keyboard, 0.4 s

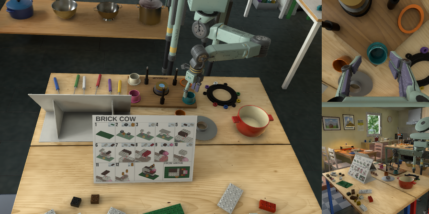R 254 1052 1166, -2 100 2, 69 0 73, 73. Base. Camera 1139, 7 71 70, 100 -9 0

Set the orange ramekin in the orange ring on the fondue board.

> a28 r13 s73 i8 e7 j7
